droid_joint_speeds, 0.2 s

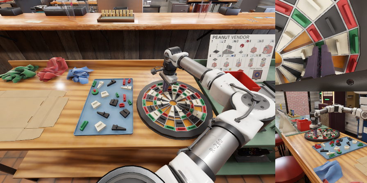R joints 70 100 -94 86 -80 87 -85, 754 -251 35, 1 0 -100, 98 19 1, 4. Torso joints 590. Base. Camera 251 -12 526, 71 -10 -69, -14 -99 0

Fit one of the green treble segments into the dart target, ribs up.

[0.00, 0.00, -0.01, -0.01, 0.00, 0.00, 0.00, 0.84, 0.000, 0.000, 0.000, 0.00]
